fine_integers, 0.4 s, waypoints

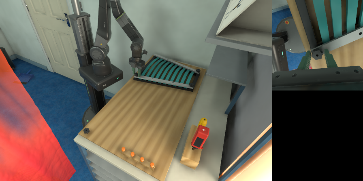R 334 121 62, 0 0 -100, 99 14 0, 38. Base. Camera 1010 -538 745, -53 52 -67, 69 72 1
33400,12090,6203,-20648,-23668,-1,3773,0,0,0

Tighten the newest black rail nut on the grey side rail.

33367,12087,6122,-7635,-30472,15,3773,0,-8,-2
